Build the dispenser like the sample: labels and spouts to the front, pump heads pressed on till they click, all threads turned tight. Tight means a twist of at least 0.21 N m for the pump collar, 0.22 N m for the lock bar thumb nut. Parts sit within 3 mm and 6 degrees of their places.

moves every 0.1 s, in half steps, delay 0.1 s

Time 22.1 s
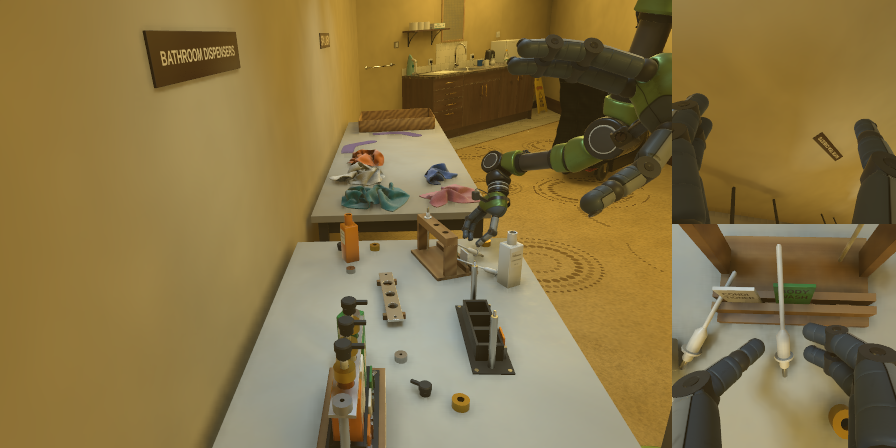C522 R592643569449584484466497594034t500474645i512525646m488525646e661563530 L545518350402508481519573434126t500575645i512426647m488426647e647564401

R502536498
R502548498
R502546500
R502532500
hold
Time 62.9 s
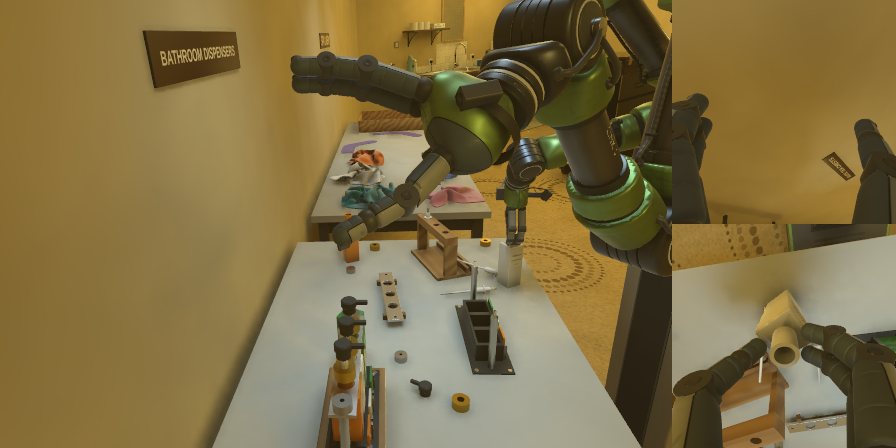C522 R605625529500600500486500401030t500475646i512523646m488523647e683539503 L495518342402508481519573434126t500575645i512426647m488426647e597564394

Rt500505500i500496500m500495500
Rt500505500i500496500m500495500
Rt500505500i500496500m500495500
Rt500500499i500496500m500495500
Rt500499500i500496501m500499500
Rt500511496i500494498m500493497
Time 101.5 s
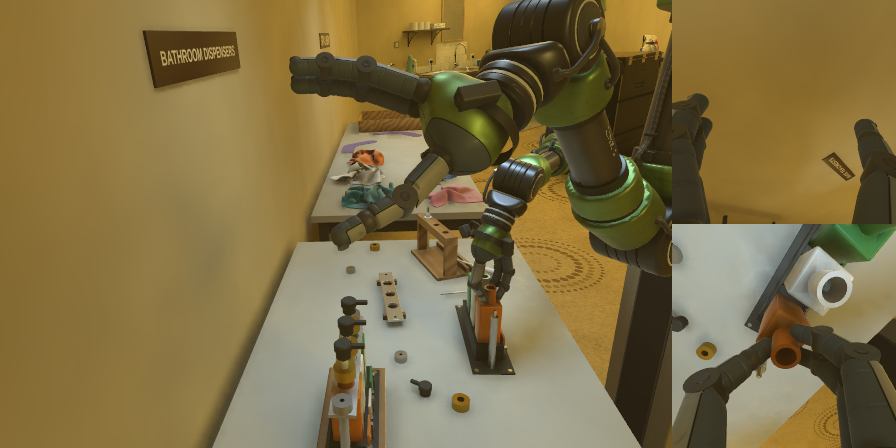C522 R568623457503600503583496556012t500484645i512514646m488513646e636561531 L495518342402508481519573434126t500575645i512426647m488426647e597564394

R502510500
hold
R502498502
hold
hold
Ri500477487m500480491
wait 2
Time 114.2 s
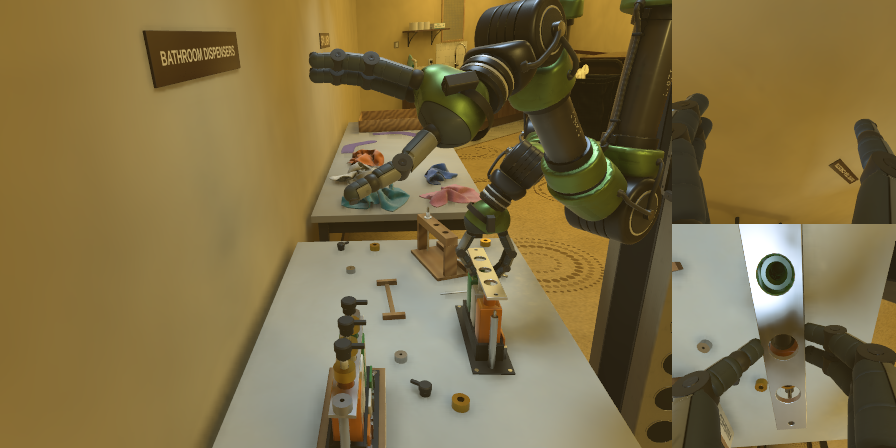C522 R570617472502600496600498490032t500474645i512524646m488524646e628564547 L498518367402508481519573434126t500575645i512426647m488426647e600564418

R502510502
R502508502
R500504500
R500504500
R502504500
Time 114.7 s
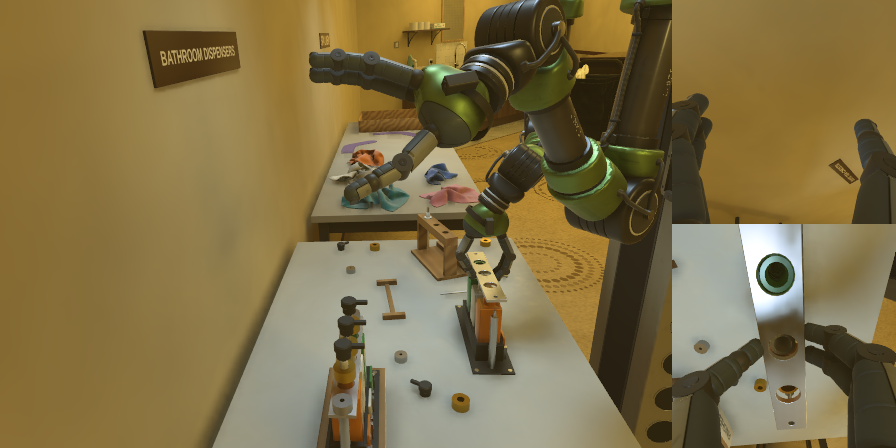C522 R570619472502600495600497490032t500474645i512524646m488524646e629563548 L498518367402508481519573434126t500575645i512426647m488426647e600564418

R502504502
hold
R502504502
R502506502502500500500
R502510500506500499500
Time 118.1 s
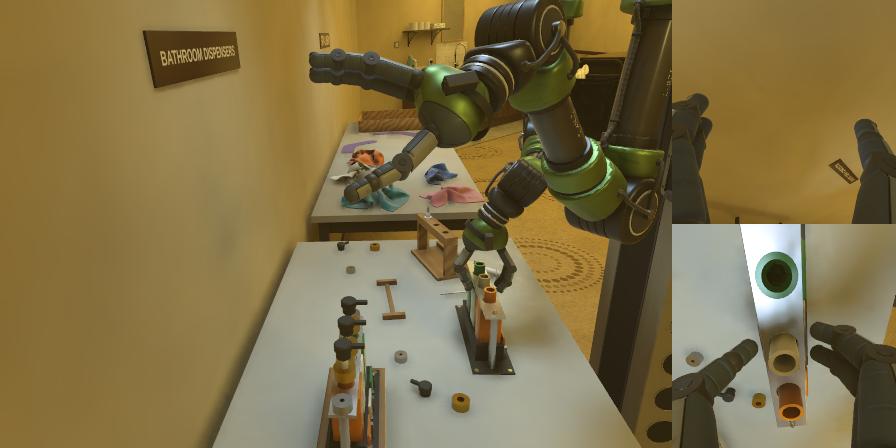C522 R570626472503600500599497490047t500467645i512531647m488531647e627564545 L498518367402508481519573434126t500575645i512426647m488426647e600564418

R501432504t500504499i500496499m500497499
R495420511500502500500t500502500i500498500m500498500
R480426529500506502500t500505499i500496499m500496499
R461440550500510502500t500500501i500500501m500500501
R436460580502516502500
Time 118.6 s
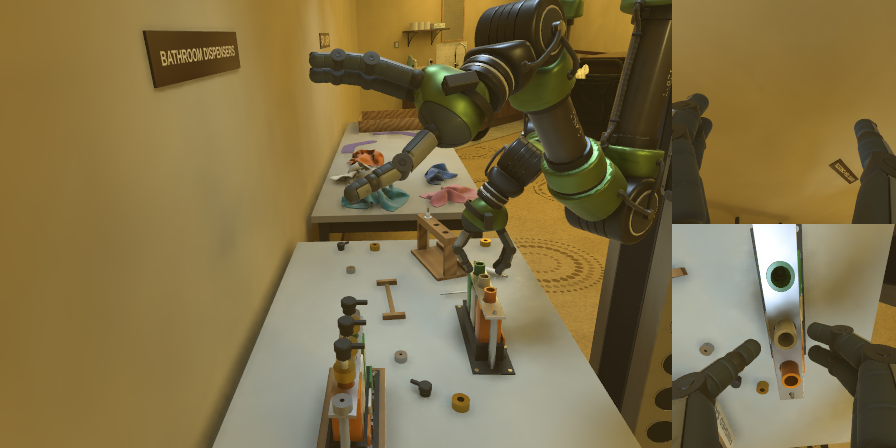C522 R569614473503600500599497489041t500471645i512529646m488529646e628564546 L498518367402508481519573434126t500575645i512426647m488426647e600564418

R415478601502522502500
R403492617502528502500
R398502623500532502500
R396508626500536502500
R397514628503538504500
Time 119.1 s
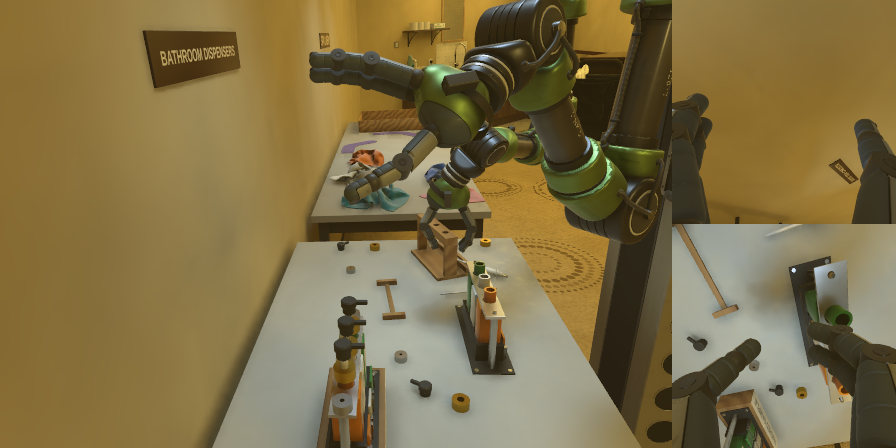C522 R552609493503600500596497474042t500470646i512529647m488530647e632563544 L498518367402508481519573434126t500575645i512426647m488426647e600564418

R396516626503538504500
R396520626503538504500
R396524626503538504500
R396526626503536504500
R396530626503534504500
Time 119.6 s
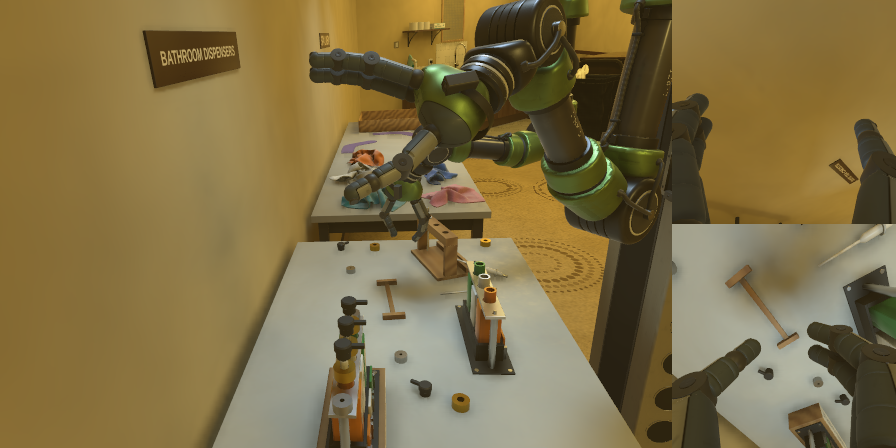C522 R531613518502600499586498449042t500470646i512529647m488530647e627564537 L498518367402508481519573434126t500575645i512426647m488426647e600564418

R396534624503530504500
R398542621501526504500
R400550619501522504500
R408566610
R419580598502508502500
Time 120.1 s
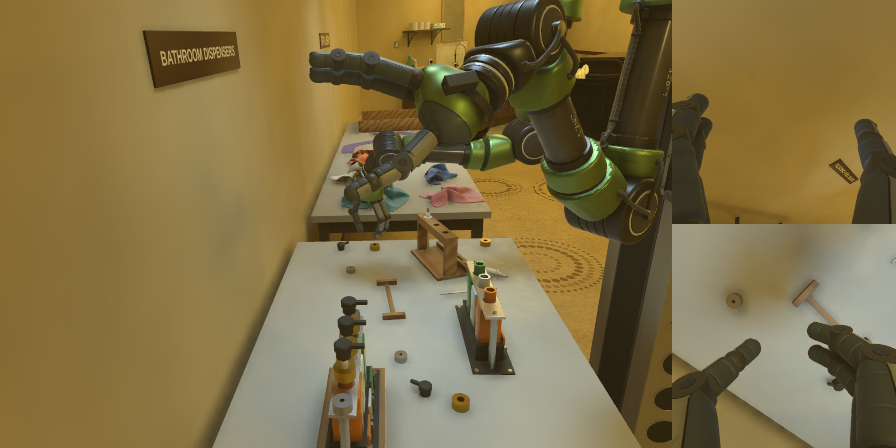C522 R510620544500600499574499433042t500470646i512529647m488530647e610564535 L498518367402508481519573434126t500575645i512426647m488426647e600564418

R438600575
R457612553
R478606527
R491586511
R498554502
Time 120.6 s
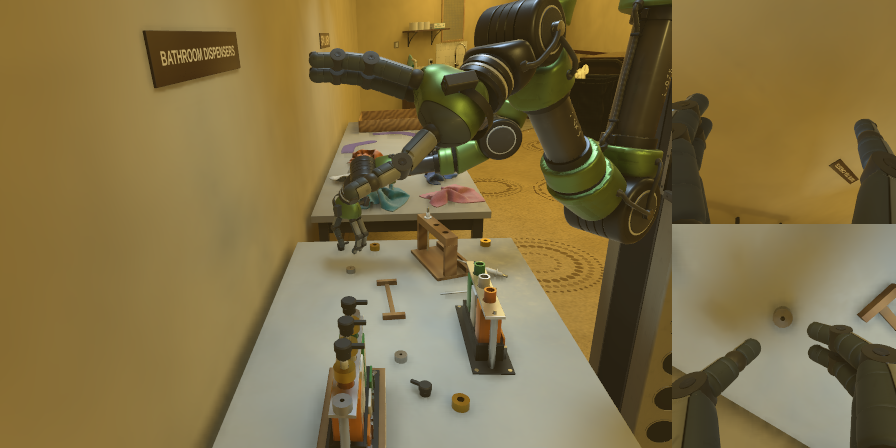C522 R498640559500600500571500430042t500470646i512529647m488530647e593560538 L498518367402508481519573434126t500575645i512426647m488426647e600564418

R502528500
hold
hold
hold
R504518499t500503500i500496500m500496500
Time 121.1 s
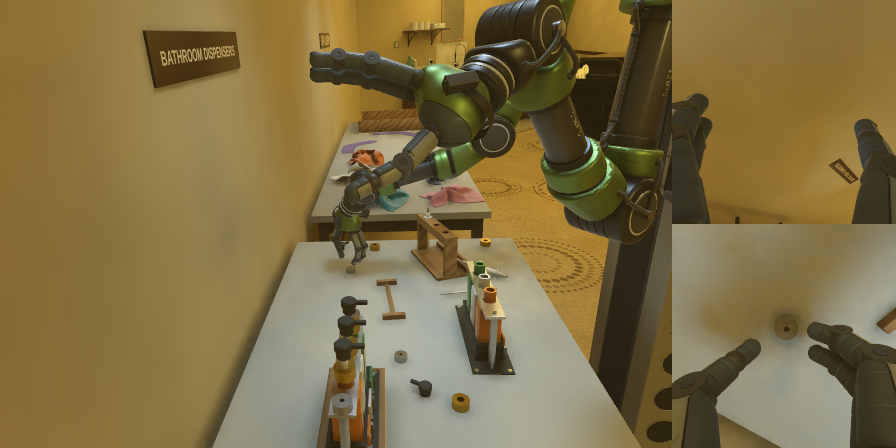C522 R498647559500600500571500430042t500470646i512529647m488530647e590559538 L498518367402508481519573434126t500575645i512426647m488426647e600564418

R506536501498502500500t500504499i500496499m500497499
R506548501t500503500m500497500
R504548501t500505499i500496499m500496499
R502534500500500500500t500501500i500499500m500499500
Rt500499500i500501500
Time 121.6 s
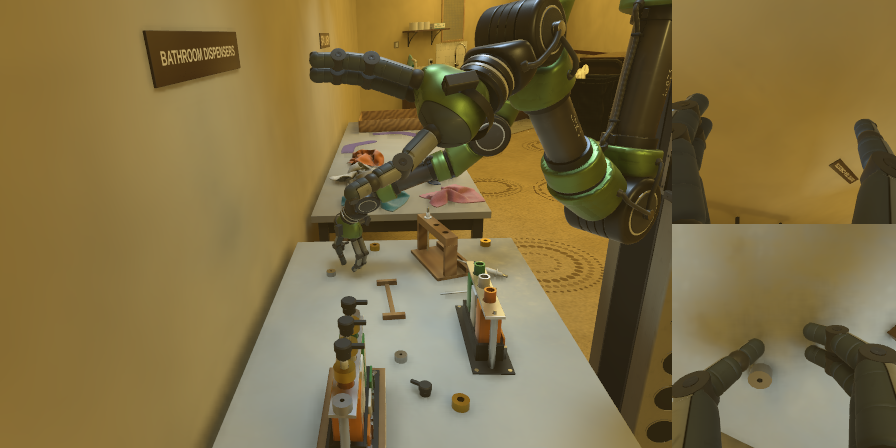C522 R498654559500600500571500429034t500474645i512525646m488526647e587558539 L498518367402508481519573434126t500575645i512426647m488426647e600564418

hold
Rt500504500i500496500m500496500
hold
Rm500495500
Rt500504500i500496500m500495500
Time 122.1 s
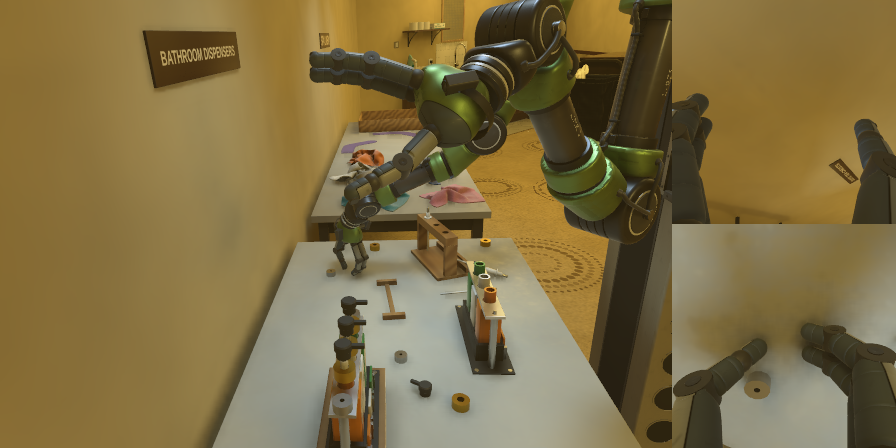C522 R498656559500600500571500430028t500477645i512522646m488523646e585557539 L498518367402508481519573434126t500575645i512426647m488426647e600564418

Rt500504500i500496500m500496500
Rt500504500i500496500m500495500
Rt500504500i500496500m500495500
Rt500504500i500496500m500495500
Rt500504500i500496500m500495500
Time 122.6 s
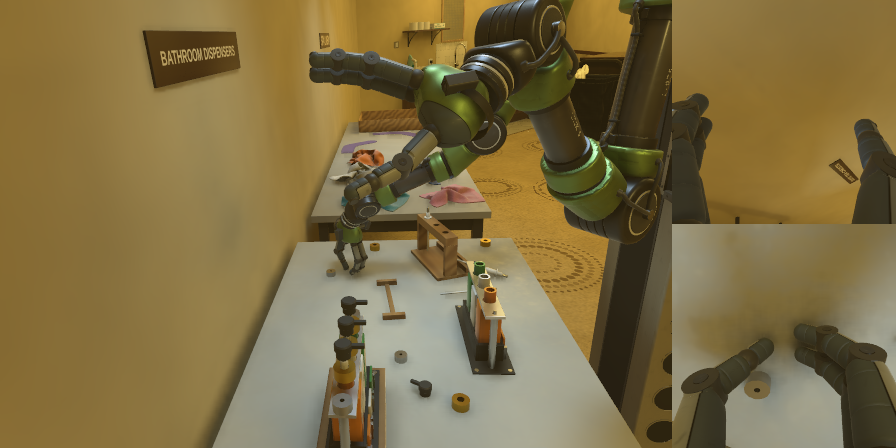C522 R498656559500600500571500430016t500483645i512517646m488516646e585557539 L498518367402508481519573434126t500575645i512426647m488426647e600564418

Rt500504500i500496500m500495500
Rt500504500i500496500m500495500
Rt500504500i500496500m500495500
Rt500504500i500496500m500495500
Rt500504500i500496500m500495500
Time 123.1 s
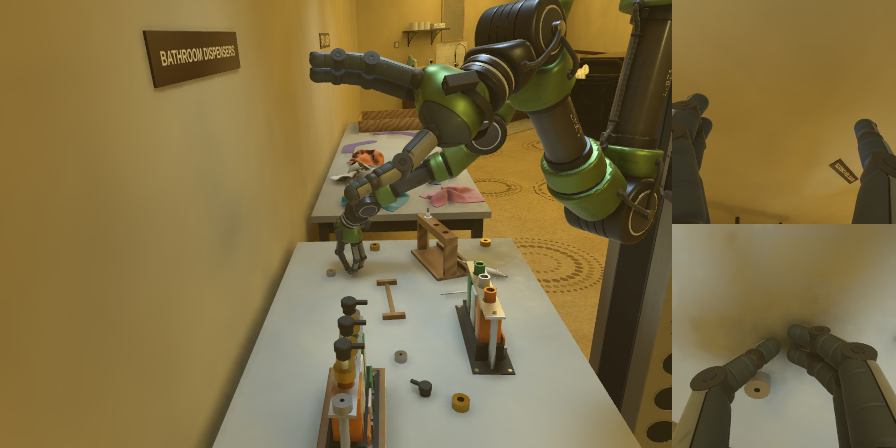C522 R498656559500600500571500430004t500489645i512511646m488509647e585557539 L498518367402508481519573434126t500575645i512426647m488426647e600564418

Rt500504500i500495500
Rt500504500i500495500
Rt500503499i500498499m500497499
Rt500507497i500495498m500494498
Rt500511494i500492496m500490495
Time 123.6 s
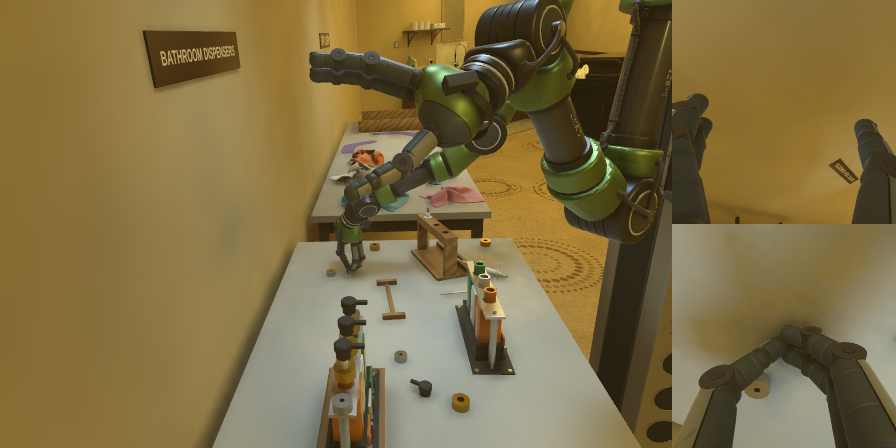C522 R498656559500600500571500430000t500495645i512505646m488504647e585557539 L498518367402508481519573434126t500575645i512426647m488426647e600564418

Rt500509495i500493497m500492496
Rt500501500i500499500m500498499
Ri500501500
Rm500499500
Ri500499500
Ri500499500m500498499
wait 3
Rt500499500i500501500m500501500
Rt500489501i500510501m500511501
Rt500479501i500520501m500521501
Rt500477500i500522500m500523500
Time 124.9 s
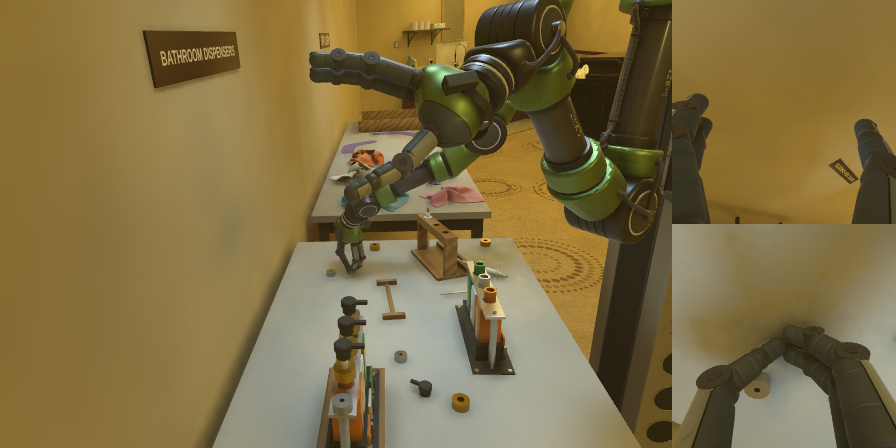C522 R498656559500600500571500430003t500489645i512510647m488509647e585557539 L498518367402508481519573434126t500575645i512426647m488426647e600564418

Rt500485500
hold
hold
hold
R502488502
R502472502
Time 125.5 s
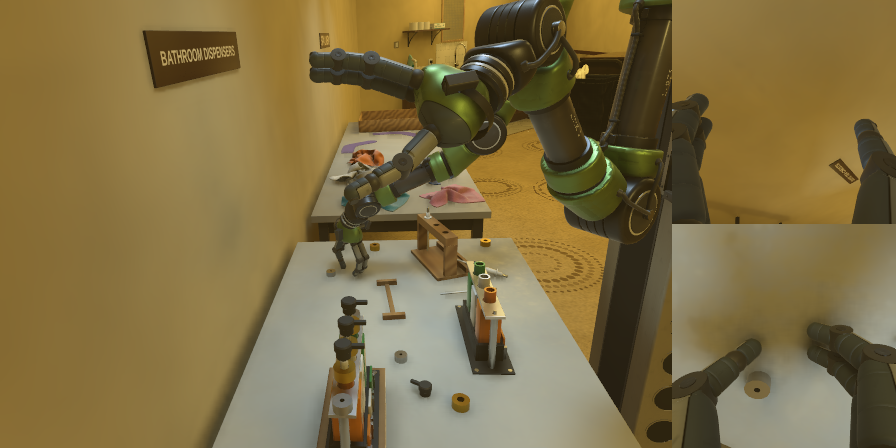C522 R498656559500600500571500430041t500470646i512529646m488529647e585557539 L498518367402508481519573434126t500575645i512426647m488426647e600564418

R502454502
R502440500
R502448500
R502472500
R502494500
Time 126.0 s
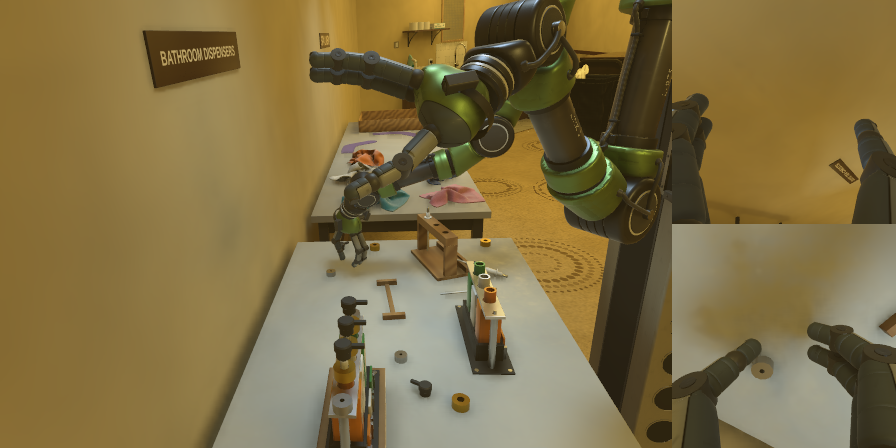C522 R498648559500600500571500430041t500470646i512529646m488529647e590559539 L498518367402508481519573434126t500575645i512426647m488426647e600564418

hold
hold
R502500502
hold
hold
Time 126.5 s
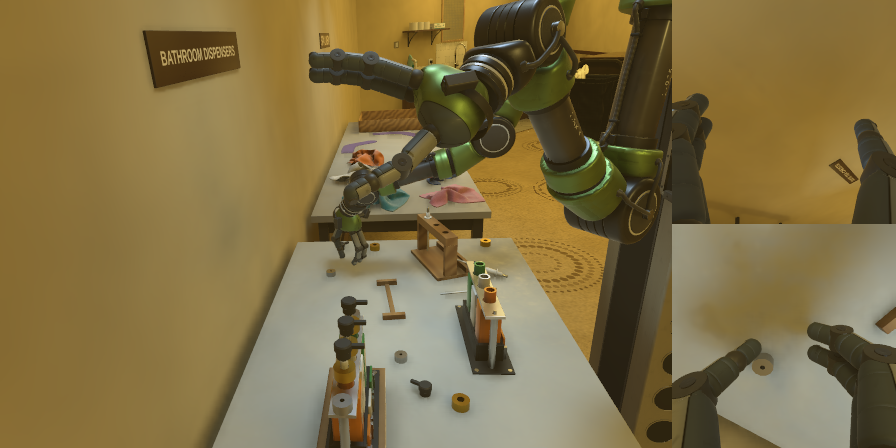C522 R498647559500600500571500430041t500470646i512529646m488529647e590559539 L498518367402508481519573434126t500575645i512426647m488426647e600564418

hold
R502476500
R502454500
R502436500
R504436499
R504454499
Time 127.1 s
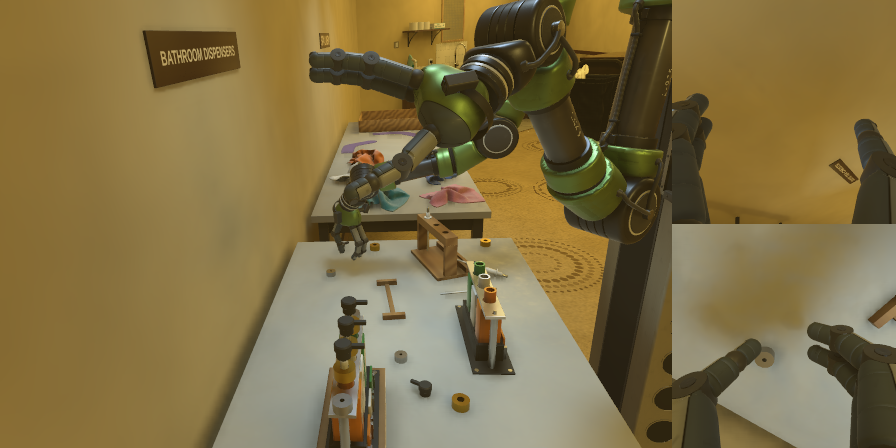C522 R498642559500600500571500430041t500470646i512529646m488529647e593560538 L498518367402508481519573434126t500575645i512426647m488426647e600564418

hold
hold
hold
R500498502
hold
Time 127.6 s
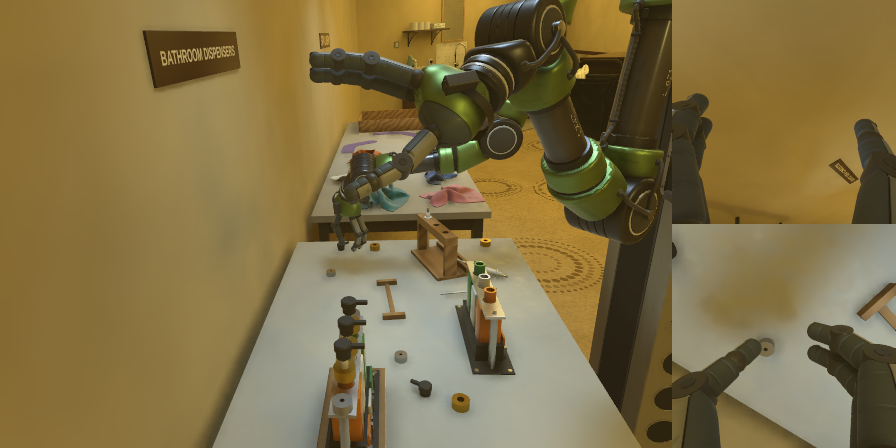C522 R498636559500600500571500430041t500470646i512529646m488529647e595561538 L498518367402508481519573434126t500575645i512426647m488426647e600564418

hold
R502500502
R502510500e496510501 L504508501e498510500
R502526500e498526500 L502526502e498526500
R502544500e496542501 L502544502e500544500
R502554502e496552501 L502556500e502552502
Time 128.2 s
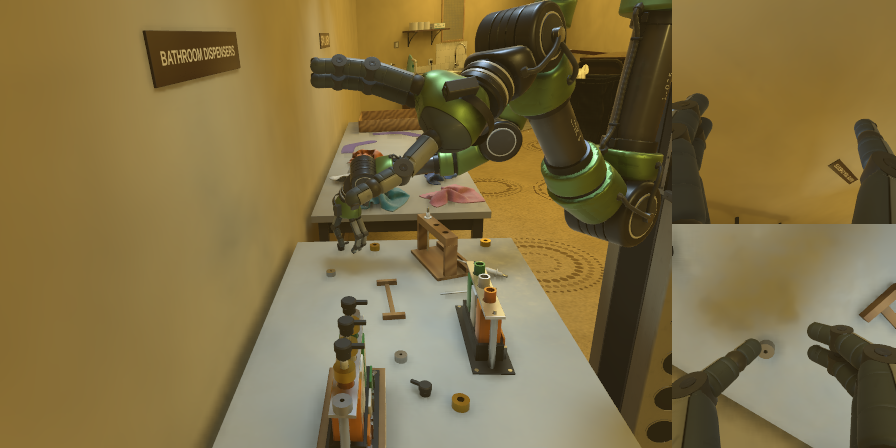C522 R498639559500600500571500430041t500470646i512529646m488529647e594562538 L498520367402508481519573434126t500575645i512426647m488426647e600565419

R502556502e496554501 L502556500e502556502
R502548502e498554500 L502548500e495554497
R502530500e500538500 L504530501e494538497
hold
hold
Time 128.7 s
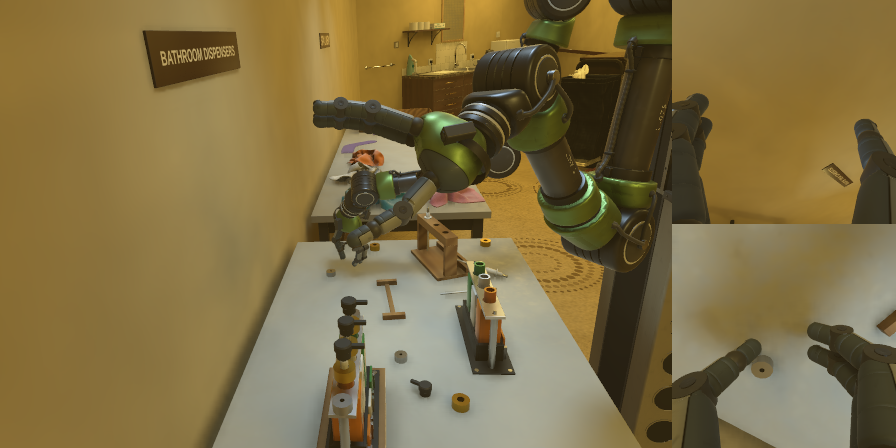C522 R498648559500600500571500430041t500470646i512529646m488529647e594572538 L498530367402508481519573434126t500575645i512426647m488426647e600575419

hold
R492484497500494500500
R475470495500488500500
R448456489500476500500
R429456486500466500500
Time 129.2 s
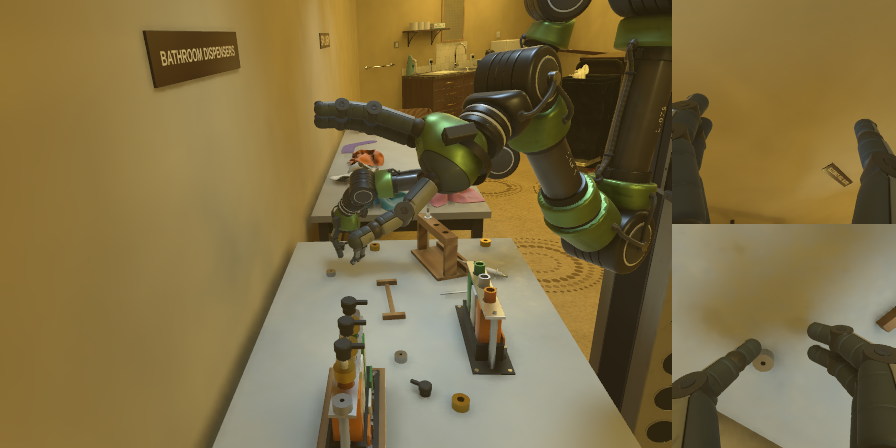C522 R496646559500600500574500432041t500470646i512529646m488529647e594573538 L498530367402508481519573434126t500575645i512426647m488426647e600576418

R429472486500466500500
R442494488500472500500
R467524493500480500500
R483540496500486502500
R498536498
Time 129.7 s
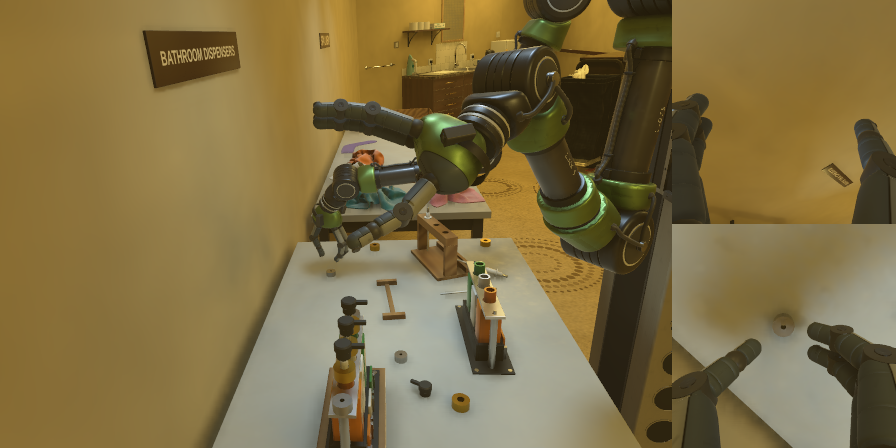C522 R484644557501600500586499448041t500470646i512529646m488529647e583569539 L498530367402508481519573434126t500575645i512426647m488426647e600576418

hold
hold
hold
hold
R500518500t500502500i500499500m500499500
R500536500t500506498i500496499m500495499
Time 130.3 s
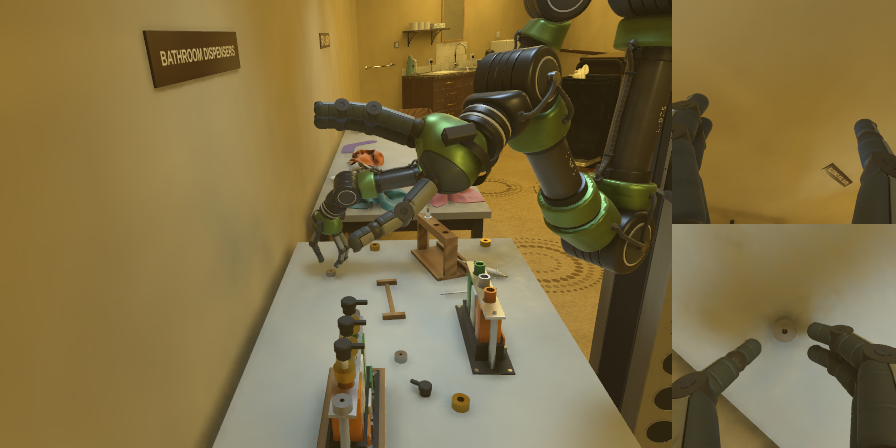C522 R483648556500600500587500450041t500470646i512529646m488529647e582568539 L498530367402508481519573434126t500575645i512426647m488426647e600576419

R500548500t500502500i500499500m500499500
R502546500t500506499i500496500m500495499
R502530500500498500500t500499501i500499501m500499501
Rt500504499i500497499m500496499
R502504502t500498500i500499500m500501500
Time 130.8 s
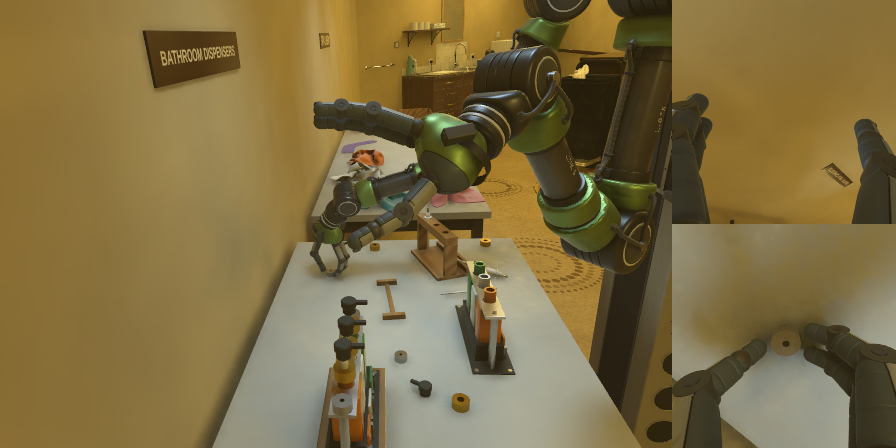C522 R483656556500600500587500451032t500476645i512526646m488525646e578566540 L498530367402508481519573434126t500575645i512426647m488426647e600576418

Rt500503500i500496500m500496500
Rt500503501
Ri500496500m500496500
Rt500504500i500496500m500495500
Rt500505500i500496500
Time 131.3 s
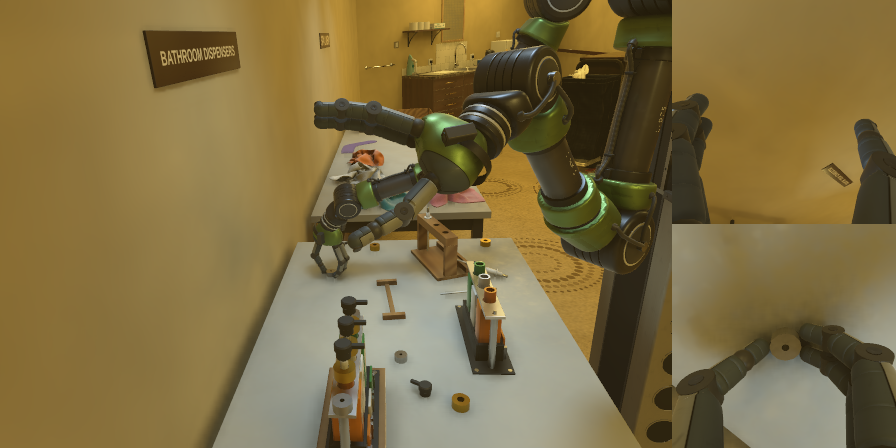C522 R483656556500600500587500451026t500478645i512522646m488521646e578566540 L498530367402508481519573434126t500575645i512426647m488426647e600576419

Rt500505500i500496500m500496500 L502498500
Rt500499500i500496500m500501500
Rt500504498i500497499m500496499
Rt500510496i500494498m500492497
hold
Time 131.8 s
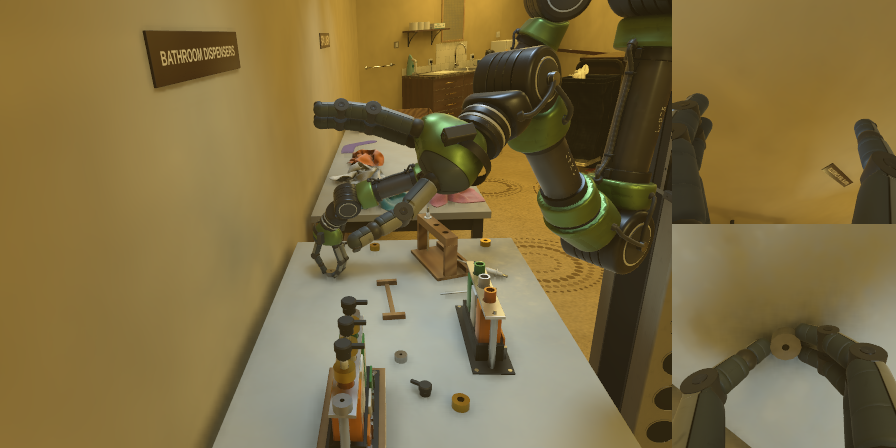C522 R483656556500600500587500451021t500480646i512518647m488519647e578566540 L498530367402508481519573434126t500575645i512426647m488426647e600576418

hold
Ri500494498
hold
Rt500509497
Ri500493498m500492498
Rt500510497
hold
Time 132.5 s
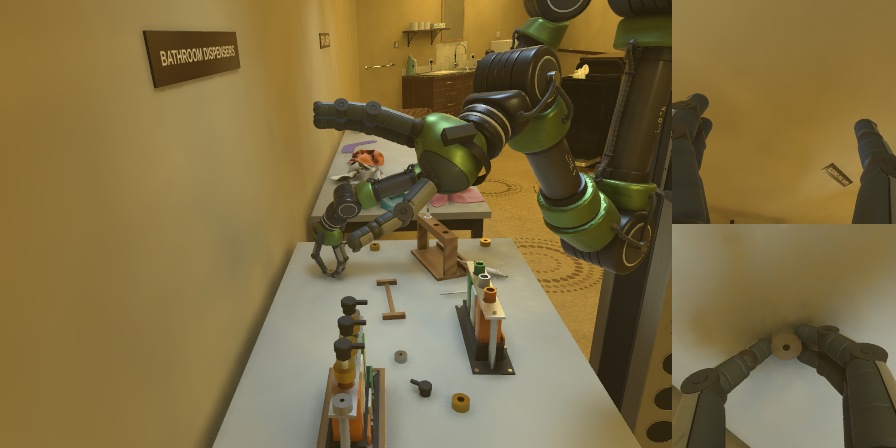C522 R483656556500600500587500451019t500482645i512518646m488518646e578566540 L498530367402508481519573434126t500575645i512426647m488426647e600576418

R502488500i500492497
R502472500t500510496m500491497
R504442499500498500500
R508410497500494500500
R519384491500490500500t500511496i500491497m500490497
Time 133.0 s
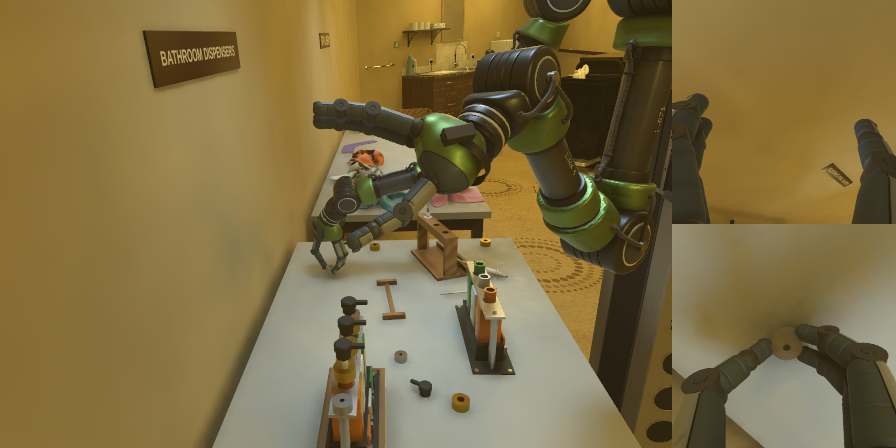C522 R483651556500600500587500452019t500482645i512518646m488518647e580567539 L498530367402508481519573434126t500575645i512426647m488426647e600576418

R534370481500486500500
R554372468498484500500m500489496
R574384455498484498500
R595402442500486498500
R610420432500486498500
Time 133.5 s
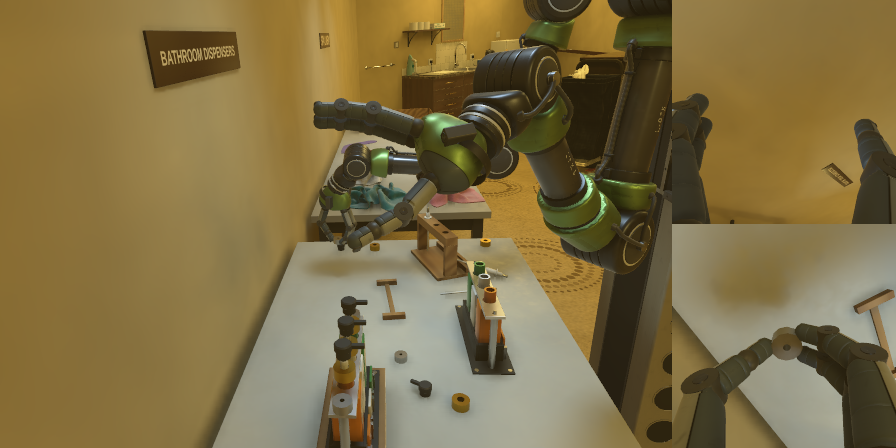C522 R492626551500600500592500460019t500482645i512518646m488518646e593573538 L498530367402508481519573434126t500575645i512426647m488426647e600576418

R619436427500484498500
R625448424500482498500
R627456424500480498500
R629464423500478500500
R630468421498476500500
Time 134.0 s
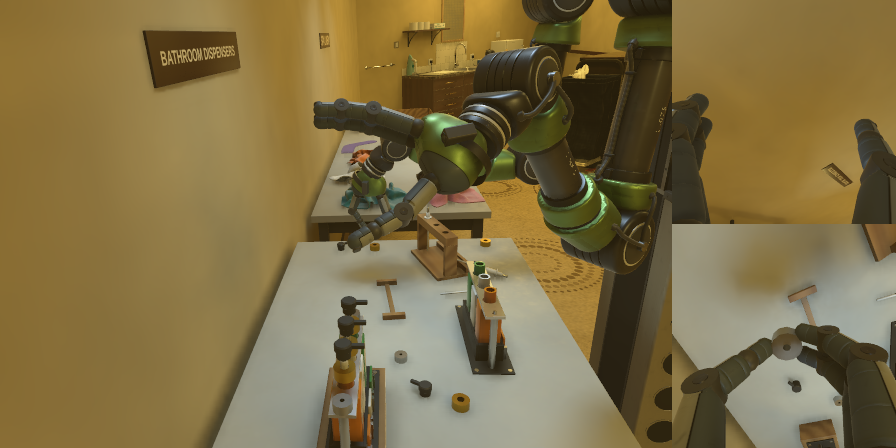C522 R516614535500600500596500472019t500482645i512518646m488518646e615577535 L498530367402508481519573434126t500575645i512426647m488426647e600576418

R632474421498472498500
R632476421498470498500
R632480421500466498500
R632484421500464498500
R632490419500460498500
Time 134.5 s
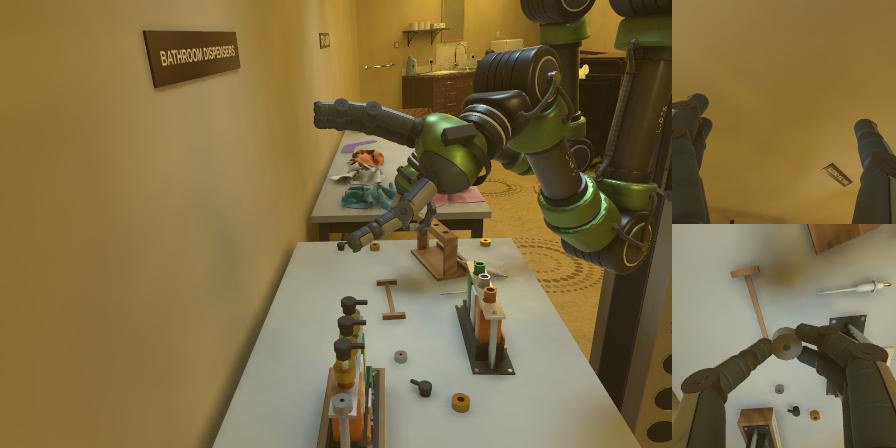C522 R542608518499600500600501492018t500482645i512518646m488518646e638576539 L498530367402508481519573434126t500575645i512426647m488426647e600576418

R630496421498464498500
R627506424498470498500
R612518434498480498500
R589534447498486498500
R559546463500492500500
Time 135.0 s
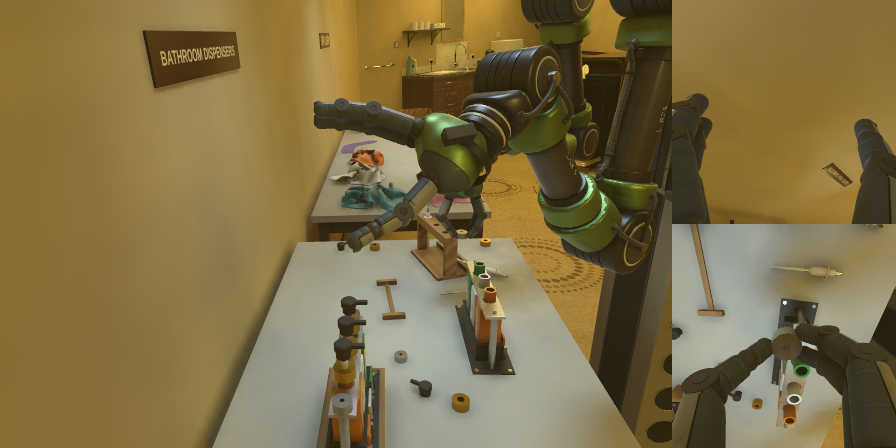C522 R566609502500600500599500513018t500482645i512518646m488518646e650570556 L498530367402508481519573434126t500575645i512426647m488426647e600576418

R535554479500494500500
R517546490
R508530497
hold
hold
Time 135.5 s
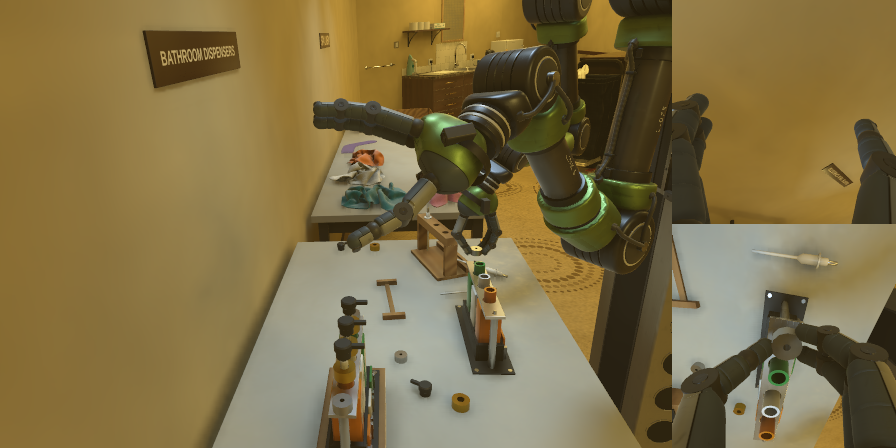C522 R572617499500600500599500517018t500482645i512518646m488518646e649569564 L498530367402508481519573434126t500575645i512426647m488426647e600576418

hold
Ri500490496
hold
hold
R502502500500500498500
R500506500499500496500
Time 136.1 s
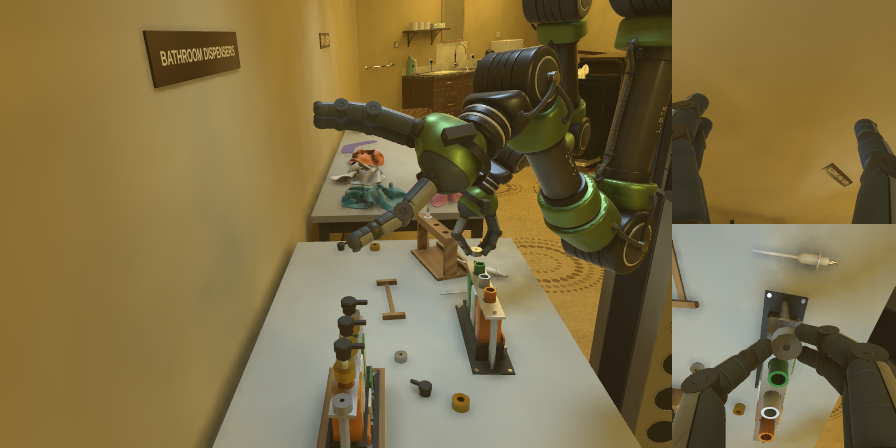C522 R572618499500600500599500517018t500482645i512518646m488518646e649568564 L498530367402508481519573434126t500575645i512426647m488426647e600576418

R500510500499500494500
R498512500499500494500
R498514500499500494500
R500514500
R502514500
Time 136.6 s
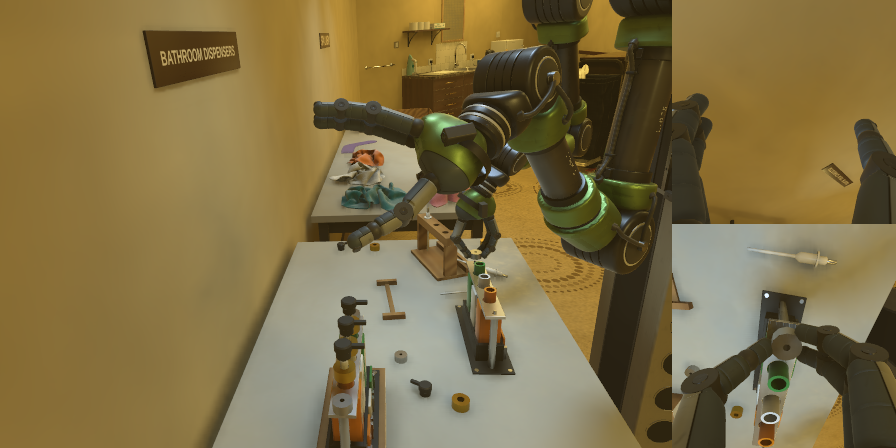C522 R572620498504600500599496517018t500482645i512518646m488518646e649569562 L498530367402508481519573434126t500575645i512426647m488426647e600576418

R502514500
R502514502
R502510502
hold
R502498500
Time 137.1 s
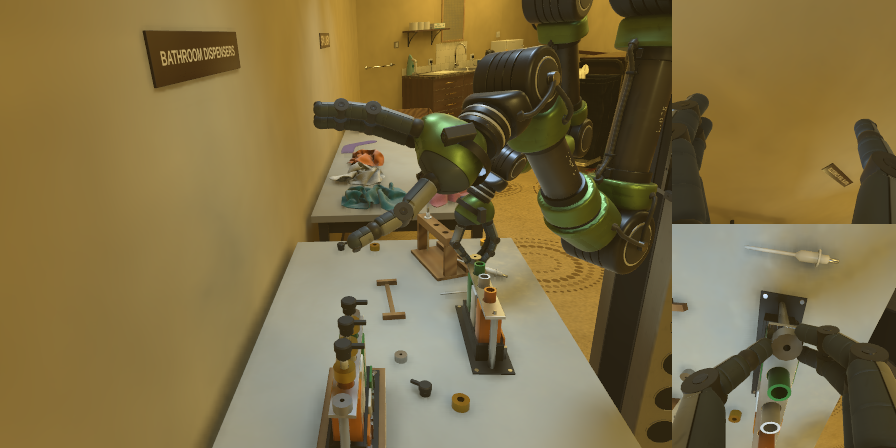C522 R572623498504600499598496517018t500482645i512518646m488518646e649569561 L498530367402508481519573434126t500575645i512426647m488426647e600576418

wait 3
R502500502
hold
R502500502500506500500t500509497i500491497m500490497
R502500502500532500500t500508498i500492498m500491497
R502500502500562500500t500507498i500493498m500492497
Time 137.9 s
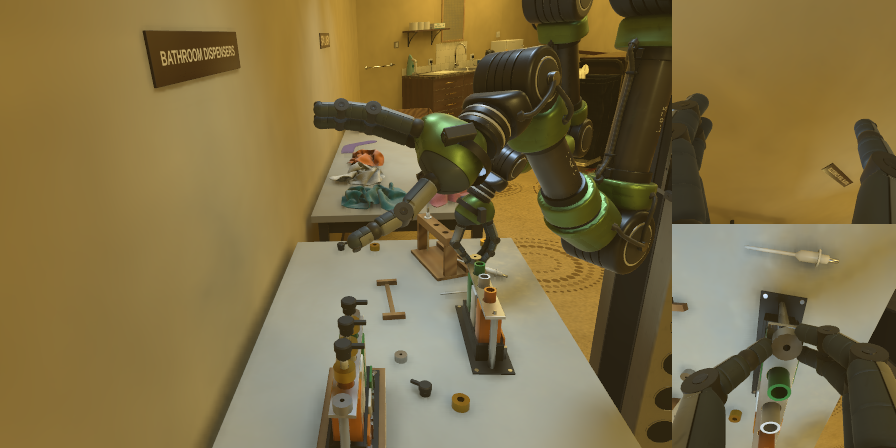C522 R572623498504600499599496516018t500482645i512518646m488518646e649569561 L498530367402508481519573434126t500575645i512426647m488426647e600576418

R501500504500586500500t500507498i500494498m500493497
R501500504500598500500t500506498i500495498m500494498
R501500504500600500500t500505499
R503500504500602500500
R503500504500602500500t500506499m500493498
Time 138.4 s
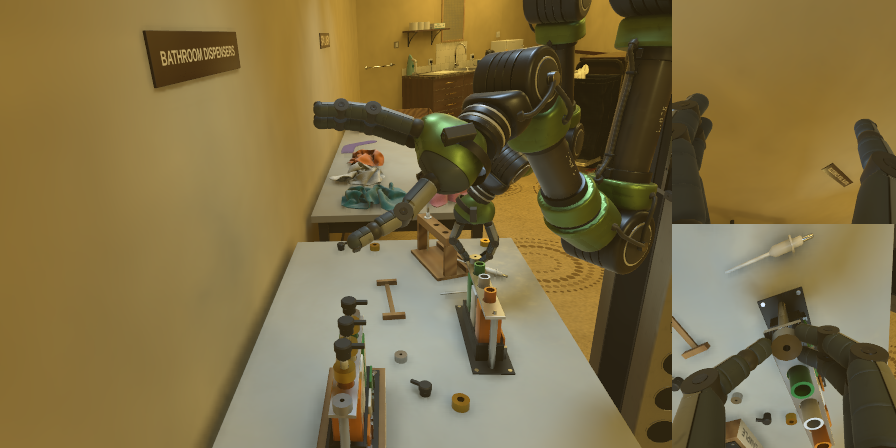C522 R572623499504600497593495463019t500482645i512518646m488518646e642572559 L498530367402508481519573434126t500575645i512426647m488426647e600576418

R502500502502596500500t500505499i500496499m500495499
R502498502506568501500t500501500i500499500m500498500
R504496499508530503500t500499500i500501500m500501500
R504498499508474503500t500497500i500502500m500502500
R504498499505424503500t500496500i500503500m500503500
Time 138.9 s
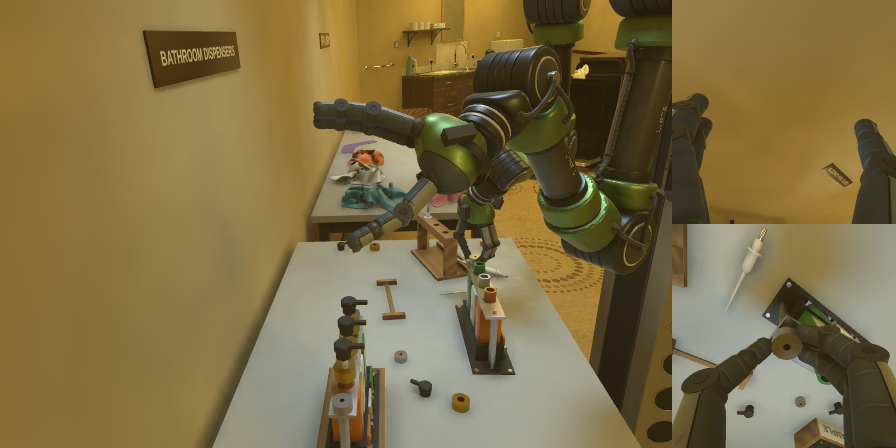C522 R572622499501600498558498418021t500481646i512519646m488520647e636574553 L498530367402508481519573434126t500575645i512426647m488426647e600576418

R502500500502390502500i500503500m500503500
R502498500500376502500t500497500i500502500
R502498500500372500500
R502498500498372502500i500501500
R502498500498374502500
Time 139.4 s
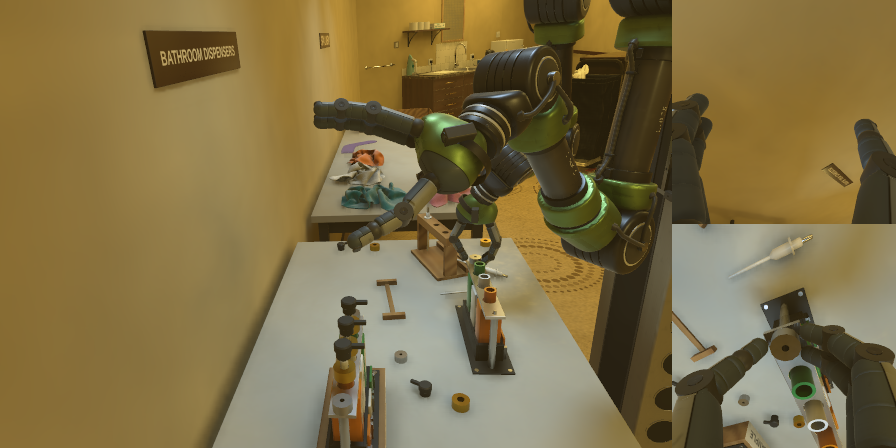C522 R572622499501600500596499473029t500476646i512523646m488523647e642571561 L498530367402508481519573434126t500575645i512426647m488426647e600576418

R500498500496382503500t500503500i500498500m500497500
R500498498496412503500t500505500i500495500m500495500
R498498500496452503500
R500498500498510502500t500507497i500496498m500495498
R502500502500562500500t500502499i500499500m500499499
